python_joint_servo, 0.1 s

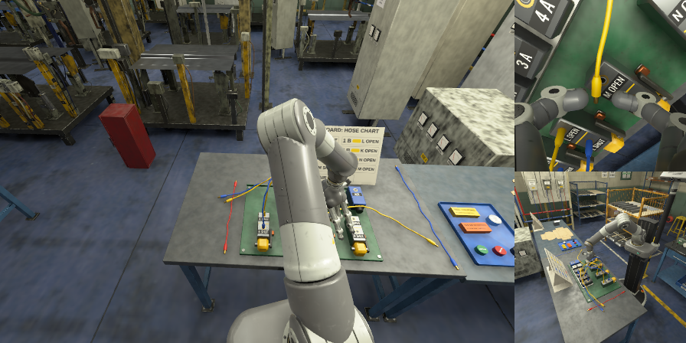R joints -3 52 -45 107 35 55 80, 497 -263 95, -5 4 -100, -96 -29 4, 26, tips 0 -26 158, 30 124 157, 0 24 160, -30 124 157. Torso joints 893. Base. Head -13 45. Camera 19 138 905, 69 -16 -71, -22 -97 0
arm.servo_j([-0.059, 0.908, -0.777, 1.862, 0.609, 0.966, 1.395])
arm.gripper.move(0.026)
arm.move_thumb(0.000, -0.026, 0.158)
arm.move_index(0.030, 0.124, 0.157)
arm.move_middle(0.000, 0.024, 0.160)
arm.move_ring(-0.030, 0.124, 0.157)
torso.move(0.893)
base.move(0.000, 0.000, 0.000)
head.move(-0.225, 0.789)

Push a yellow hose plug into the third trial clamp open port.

arm.servo_j([-0.056, 0.915, -0.771, 1.862, 0.619, 0.957, 1.393])
arm.gripper.move(0.027)
arm.move_middle(0.000, 0.023, 0.160)
